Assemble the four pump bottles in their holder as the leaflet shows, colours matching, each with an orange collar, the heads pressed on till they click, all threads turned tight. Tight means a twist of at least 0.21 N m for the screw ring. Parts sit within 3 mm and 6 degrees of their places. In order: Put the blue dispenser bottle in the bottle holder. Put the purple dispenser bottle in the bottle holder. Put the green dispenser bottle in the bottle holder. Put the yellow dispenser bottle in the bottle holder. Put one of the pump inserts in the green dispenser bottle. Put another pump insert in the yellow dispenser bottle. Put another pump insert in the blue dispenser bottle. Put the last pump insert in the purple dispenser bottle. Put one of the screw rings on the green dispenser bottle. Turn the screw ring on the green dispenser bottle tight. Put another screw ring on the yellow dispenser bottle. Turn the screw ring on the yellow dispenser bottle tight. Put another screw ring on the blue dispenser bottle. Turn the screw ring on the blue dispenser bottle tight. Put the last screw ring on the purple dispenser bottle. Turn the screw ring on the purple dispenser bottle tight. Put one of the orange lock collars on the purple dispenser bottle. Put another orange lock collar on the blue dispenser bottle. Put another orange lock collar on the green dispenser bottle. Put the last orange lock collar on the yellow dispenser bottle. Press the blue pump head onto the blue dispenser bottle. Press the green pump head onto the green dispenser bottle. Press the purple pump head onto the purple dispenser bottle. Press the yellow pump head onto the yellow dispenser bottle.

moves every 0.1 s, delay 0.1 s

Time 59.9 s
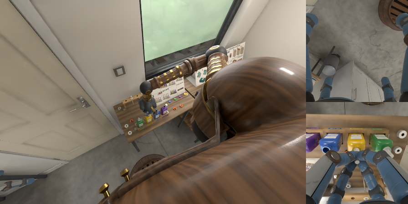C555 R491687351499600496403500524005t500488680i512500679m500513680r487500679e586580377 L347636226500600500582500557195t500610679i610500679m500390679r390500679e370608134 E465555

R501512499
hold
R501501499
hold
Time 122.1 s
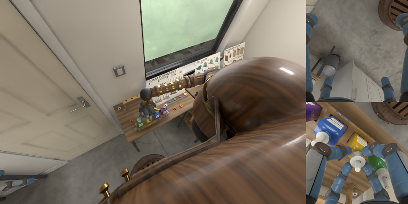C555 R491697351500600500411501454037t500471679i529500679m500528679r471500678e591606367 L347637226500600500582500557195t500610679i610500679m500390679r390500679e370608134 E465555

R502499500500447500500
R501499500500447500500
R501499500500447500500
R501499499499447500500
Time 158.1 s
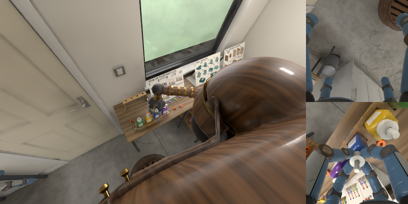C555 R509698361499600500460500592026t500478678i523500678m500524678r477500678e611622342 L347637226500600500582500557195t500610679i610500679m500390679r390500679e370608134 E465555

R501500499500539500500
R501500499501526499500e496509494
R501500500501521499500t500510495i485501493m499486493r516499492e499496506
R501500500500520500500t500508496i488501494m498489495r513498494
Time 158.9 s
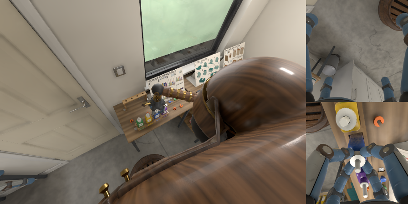C555 R509698361500600500550500586027t500477678i524498678m504524678r478503678e609633334 L347637226500600500582500557195t500610679i610500679m500390679r390500679e370608134 E465555

R501500500500512500500i481506490m493482491r517493491
Ri481508490m491482491r517492491
hold
Ri481509491r517491491
Rt500509495i486507493m493486493r513493493
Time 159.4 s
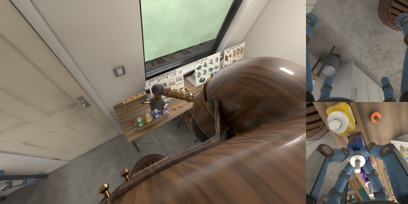C555 R509698361500600500562500579027t500477678i524497678m504524678r478503678e609633334 L347637226500600500582500557195t500610679i610500679m500390679r390500679e370608134 E465555

Rt500503499i495502498m497495498r505498498
Rt500499500i501500500m500501500r499500500
Rt500499500i501500500m500501500r499500500
R501499499t500498500i502501500m500502500r499499500
R501492499t500498500i502501500m499502500r498499500e500496504
R501484500t500494500i506501500m498506500r493498500e501493508
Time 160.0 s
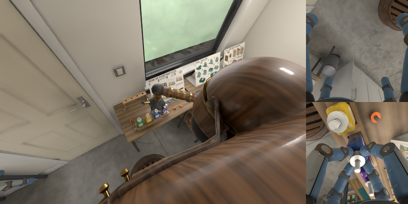C555 R509698361500600500562500578031t500475679i526496678m505526678r476504679e609633334 L347637226500600500582500557195t500610679i610500679m500390679r390500679e370608134 E465555

R501478500t500489500i511502500m497511500r487498500e502484515
R500477500500499500500t500485500i516503500m497516500r484498500e503476521
R496478503t500483500i518502500m497518500r482498500e498480521
R491481506499498500500t500483500i519501500m498519500r482499500
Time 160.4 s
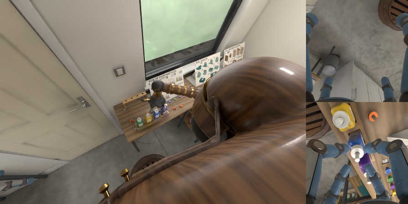C555 R508688362500600501562499579059t500460679i539499678m502539678r462501679e610627340 L347637226500600500582500557195t500610679i610500679m500390679r390500679e370608134 E465555

R485485511499497500500t500483500i519501500m499518500r481499500
R480489516499497500500t500483500i518501500m500518500r482499500
R473492521498496501500t500483500i518500500m500518500r482499500
R467494525498494501500t500483500i518500500m500518500r482500500e467493529
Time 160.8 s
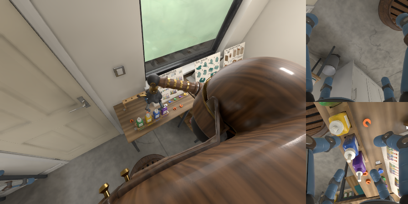C555 R500682368500600499558501581104t500438679i562500679m500562678r439500679e604624348 L347637226500600500582500557195t500610679i610500679m500390679r390500679e370608134 E465555

R465496527498492501500t500483500i518500500m500518500r482500500e464490530
R464497527498491501500t500483500i518500500m500518500r482500500e463491527
R464499527499491501500t500483500i518500500m500518500r482500500e463492524
R464501527499492501500t500487500m500513500r486500500e463492522
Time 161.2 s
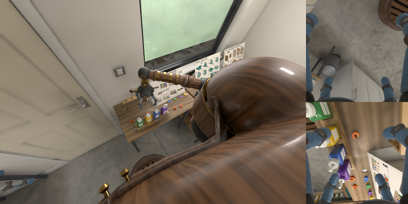C555 R485681379500600494548505588149t500415679i585500679m500585679r416500679e589620361 L347637226500600500582500557195t500610679i610500679m500390679r390500679e370608134 E465555

R465503527498492502500e463492519
R465505527499493502500e462493517
R466507527500494501500e462494514
R467509525500495501500e462494512
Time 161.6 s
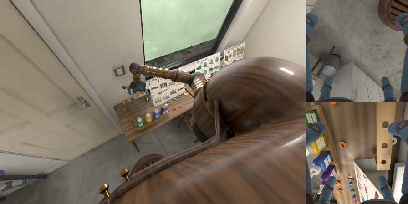C555 R471682390500600491539508592169t500406679i594500679m500594679r406500679e572616370 L347637226500600500582500557195t500610679i610500679m500390679r390500679e370608134 E465555

R471510523500496502500e466496509
R476512520500497502500e471499505
R483513515e478501502
R491513508501499501500e486502500
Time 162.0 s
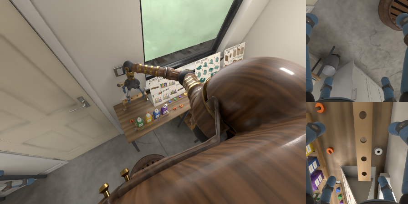C556 R456688401500599489532511594169t500405679i594500679m500594679r406500679e557615374 L347637226500600500582500557195t500610679i610500679m500390679r390500679e371609133 E465555

R497509504
hold
hold
hold
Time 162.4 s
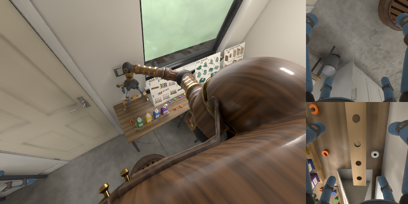C556 R454691402499599490532510594169t500405679i594500679m500594679r406500679e553615374 L347637226500600500582500557195t500610679i610500679m500390679r390500679e371609133 E465555

hold
R502510499
R502521499
R502528499
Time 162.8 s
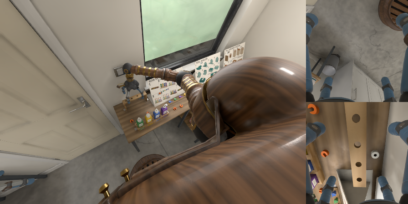C555 R454694402499599490532510594169t500405679i594500679m500594679r406500679e553616374 L347637226500600500582500557195t500610679i610500679m500390679r390500679e371609133 E465555

R502529501501499500500
R501530500e495513496
R501530499e495512497
R502530499e494512495
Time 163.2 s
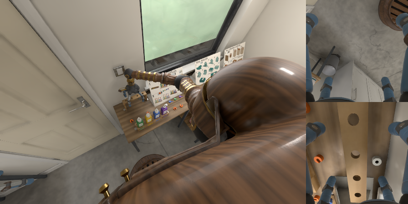C555 R454706402500600490531510595169t500405679i594500679m500594679r406500679e551620371 L347636226500600500582500557195t500610679i610500679m500390679r390500679e370607133 E465555

R502528500e493511493
R502525499e493510494
R502520500e494507496
R501515500
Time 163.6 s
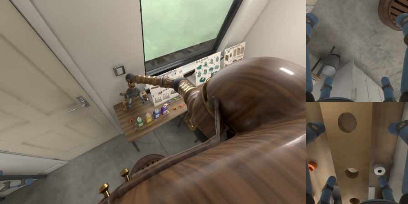C555 R455718402500600490531510595169t500405679i594500679m500594679r406500679e549625369 L347635226500600500582500557195t500610679i610500679m500390679r390500679e370608133 E465555

R501511499
R501508500
R501505500
hold
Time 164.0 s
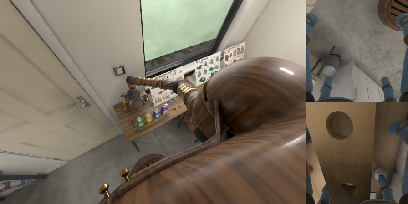C555 R454722402499600490531509595169t500405679i594500679m500594679r406500679e547627367 L347635226500600500582500557195t500610679i610500679m500390679r390500679e370608133 E465555

R502502499m500501500
hold
hold
R495501495
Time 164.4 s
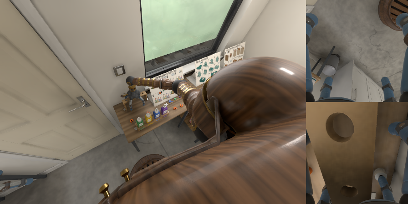C555 R454723403500600492531508595169t500405679i594500679m500594679r406500679e547627367 L347635226500600500582500557195t500610679i610500679m500390679r390500679e370608134 E465555

R489500490
R485500487
R484499488499501500500
R484500488e483498501
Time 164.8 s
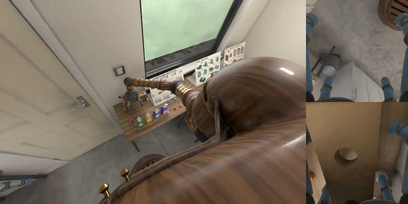C556 R450723399500600491531509595171t500405679i594500679m500596679r406500679e544628367 L347635226500600500582500557195t500610679i610500679m500390679r390500679e370608133 E465555

R485500488499501500500
R485499488m501499501
R484500488500501500500m501498501
R484500488500501500500
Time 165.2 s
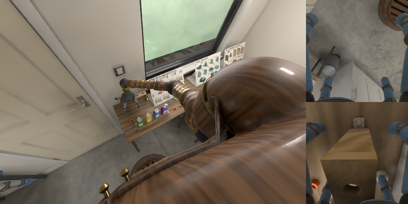C555 R442723394500600490533509594171t500405679i594500679m500596679r406500679e538628367 L347635226500600500582500557195t500610679i610500679m500390679r390500679e370608134 E465555

R484500488499501500500
R484499488
R484499488e483498499
R485500489499500501500m500497500e483498499
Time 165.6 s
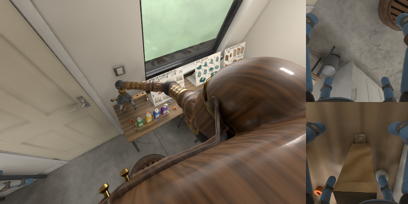C555 R434723388501599490534509594171t500405679i594500679m500596679r406500679e532629366 L347635226500600500582500557195t500610679i610500679m500390679r390500679e370608134 E465555

R484499489e483499498
R484499488498500501500
R484499488498500500500
R485499489
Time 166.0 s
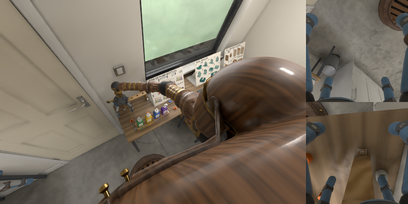C555 R427723384501599489534511593169t500405679i594500679m500594679r406500679e525628365 L347635226500600500582500557195t500610679i610500679m500390679r390500679e370608134 E465555

R484499488
R484499488499500501500m501499501
R484499489m501500501
R485499488499500500500e481496497
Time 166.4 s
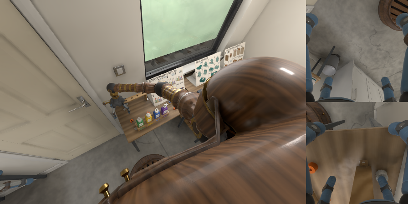C555 R419722379501599488534511593170t500405679i594500679m500595679r406500679e518628363 L348635226500600500582500557195t500610679i610500679m500390679r390500679e370608134 E465555

R485500487e482496496
R486500487m501498500e484498495
R487500485499499501500
R488500484
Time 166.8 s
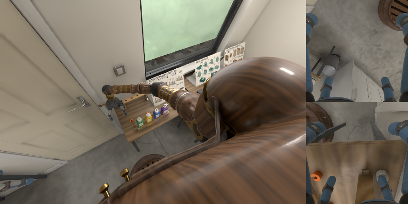C555 R412722374502599487534511593170t500405679i594500679m500595679r406500679e511627362 L348635226500600500582500557195t500610679i610500679m500390679r390500679e370608134 E465555

R488500483
R488500484
R489500484500499500500
R491500486
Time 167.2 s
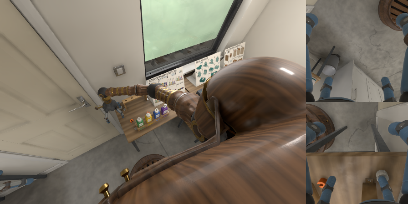C555 R407722367501599487534512593170t500405679i594500679m500595679r406500679e506627359 L348635226500600500582500557195t500610679i610500679m500390679r390500679e370608134 E465555

R493499489
R497498495499500501500
R500496498
R502494500e498495503
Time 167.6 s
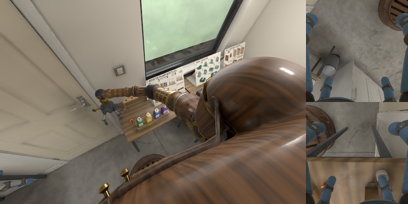C555 R404722363502599487533511594169t500405679i594500679m501594679r406500679e503628358 L348635226500600500582500557195t500610679i610500679m500390679r390500679e370608134 E465555

R502494500
R501496500m499501500
hold
hold
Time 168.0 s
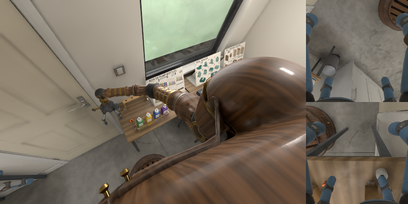C555 R403721363501599487533512594169t500405679i594500679m500594679r406500679e504627359 L348635226500600500582500557195t500610679i610500679m500390679r390500679e370608134 E465555

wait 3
R502498500
hold
R502499500
hold
hold
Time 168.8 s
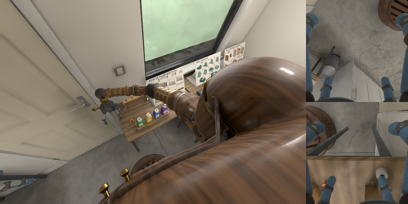C555 R404721363501599487533512594170t500405679i594500679m500595679r406500679e504627359 L348635226500600500582500557195t500610679i610500679m500390679r390500679e370608134 E465555

R502487500501494501500t500503500i497500500m500498500r502500500
R502474501502487502500t500509500i492500500m500492500r507500500
R504466505503476503500t500512500i488500500m500489500r511500500
R506464508504467504500i488500500m500488500r511500500e506478517
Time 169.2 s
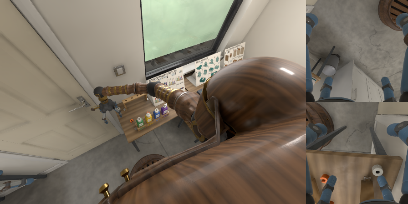C555 R404713364501599489519510598158t500411679i589500679m500590679r410500679e506625361 L348636226500600500582500557195t500610679i610500679m500390679r390500679e371608134 E465555

R507467511505461504500t500505500i488500500m500488500r511500500e507475518
R507473513505460504500t500504500i488500500m500488500r511500500e506477516
R507480513504465502500t500505500i488500500m500488500r511500500e505482512
R507485513504471501500t500507500i488500500m500488500r511500500e504485509
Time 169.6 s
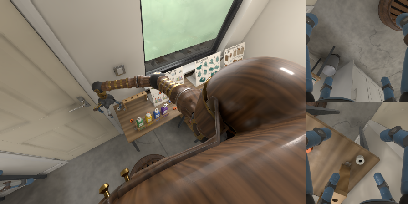C555 R406702368499600496468503595138t500419679i576500679m500577679r422500679e510615369 L348636226500600500582500557195t500610679i610500679m500390679r390500679e370608134 E465555

R507489512503476501500t500508500i488500500m500488500r512500500e503487508
R507492512503479501500t500509500i488500500m500488500r512500500
R508493514503480500500t500510500i488500500m500488500r512500500
R509495517503481500500t500512500i488500500m500488500r512500500
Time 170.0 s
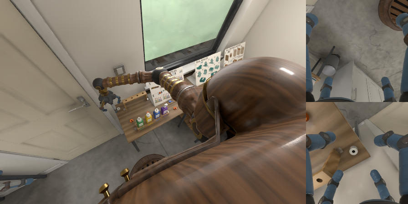C555 R408696374497600501434497575114t500429679i561500679m500562679r437500679e514609373 L348635226500600500582500557195t500610679i610500679m500390679r390500679e370608134 E465555

R510499520503482500500t500512500i488500500m500488500r513500500
R511505521503484500500t500512500i489500500m500488500r513500500e505494504
R508513516502489500500t500513500i495500500m500495500r506500500e501498501
R504520508501494500500t500513500i496500500m500496500r505500500
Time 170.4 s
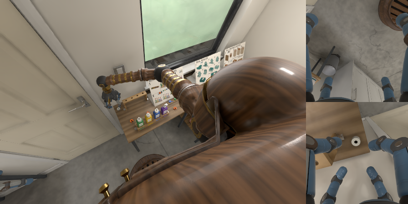C555 R413697383497600506415494552080t500446679i545500679m500546679r453500679e517606375 L348635226500600500582500557195t500610679i610500679m500390679r390500679e370608134 E465555

R502524503t500502499i496500499m500495499r505500499
R501526501t500504498i489500497m500488497r512500497
R501527501t500502499i498500499m500498499r502500499
R500526501t500508499i494500498m500494498r506500498
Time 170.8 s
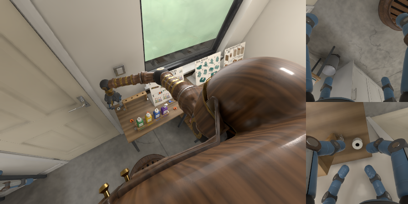C555 R413708385497600506413495549064t500454678i538500677m500538677r462500678e516610373 L348635226500600500582500557195t500610679i610500679m500390679r390500679e370608134 E465555

R501524502t500511497i490500496m500490496r511500496e491509493
R501520501t500500502i505500502m500505502r496500502
R501512500t500496502r492500503
Rr490500503
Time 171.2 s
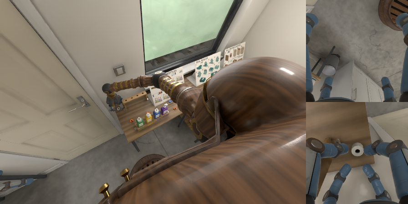C555 R413719385497600505413495549056t500460678i536500677m500536677r464500677e514615370 L348635226500600500582500557195t500610679i610500679m500390679r390500679e370608134 E465555

hold
Rm500501500
R501500500t500503500i497500500m500497500r503500500
R501506501t500505500i495500500m500494500r505500500
R500513501t500505500i495500500r505500500
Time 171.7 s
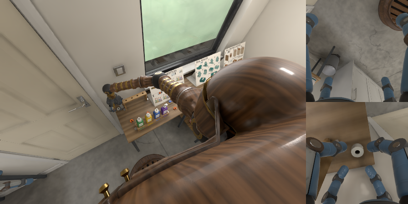C555 R412719386497600506413494549064t500458679i542500679m500542679r458500679e513616369 L348635226500600500582500557195t500610679i610500679m500390679r390500679e370608134 E465555

R500517500501500501500t500505500i495500500m500494500r505500500
R500517500t500505500i495500500m500494500r505500500
R501513500t500505500i495500500m500494500r505500500
R502508501t500505500i495500500m500494500r506500500
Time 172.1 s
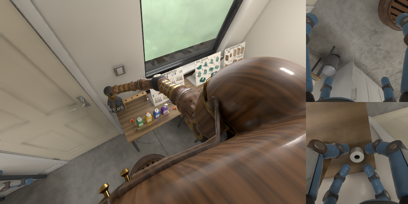C555 R412726386496600506413494549050t500465679i535500679m500535679r464500679e512619367 L348635226500600500582500557195t500610679i610500679m500390679r390500679e370608134 E465555

R502504500500500500500t500505500i495500500m500494500r506500500
Rt500505500i495500500m500494500r506500500
Rt500505500i494500500m500494500r506500500
Rt500505500i494500500m500494500r506500500
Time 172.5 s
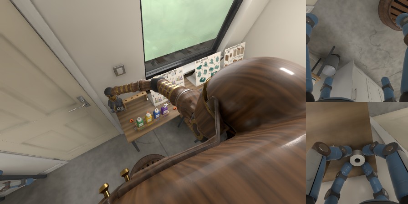C555 R412729386497600506413494549036t500472679i530500679m500527679r471500679e511620366 L348635226500600500582500557195t500610679i610500679m500390679r390500679e370608134 E465555

Rt500505500i494500499m500494499r506500499
Rt500500499i494500499m500498499r506500499
Rt500502499i497500499m500496498r502500499
Rt500505498i493500497m500492496r506500497
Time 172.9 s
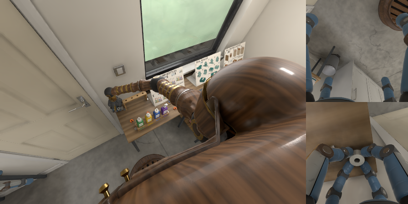C555 R412728386497600506413494549029t500475679i525500679m500524680r476500679e511620366 L348635226500600500582500557195t500610679i610500679m500390679r390500679e370608134 E465555

Rt500508496i489500494m501487494r510500494
Rt500509495i487500493m501486493r513500493
Rt500509496r512500494
hold
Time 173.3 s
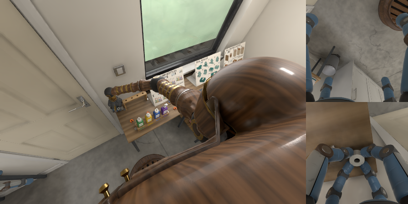C555 R412729386497600506413494549027t500476679i524500679m500523679r477500679e511620366 L348635226500600500582500557195t500610679i610500679m500390679r390500679e370608134 E465555

R501497500
R501486499500498500500e500492504
R502472498500496500500e504485510
R503456497500492500500e508478515
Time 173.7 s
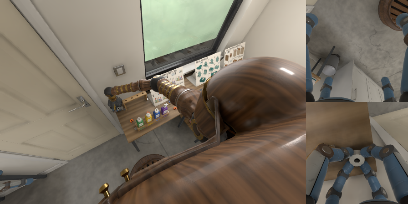C555 R412726386496600506413494548027t500476679i524500679m500522679r477500678e512619367 L348635226500600500582500557195t500610679i610500679m500390679r390500679e370608134 E465555

R504445496500487499500e510473517
R510439496500482498500e513469518
R517440495499478498500e518466519
R529445495499472498500
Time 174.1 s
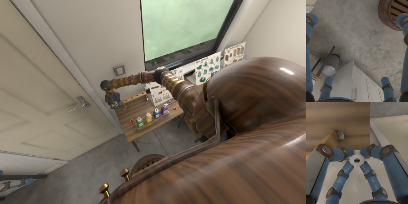C555 R413708385496600507406494535027t500476679i524500679m500522679r477500678e518608375 L348635226500600500582500557195t500610679i610500679m500390679r390500679e370607133 E465555

R541453494499466497500
R550461494499461496500e542471514
R554468494498457496500e544469512
R554475494498455497500e545473508
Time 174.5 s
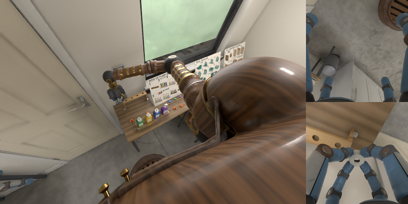C555 R430684382496600505402497482027t500476679i524500679m500522679r477500678e535594382 L348635226500600500582500557195t500610679i610500679m500390679r390500679e370608133 E465555

R553480495498454497500e544477504
R552484495498454497500e542476502
R551487495498454497500e540476500
R551490495498454498500e539478497
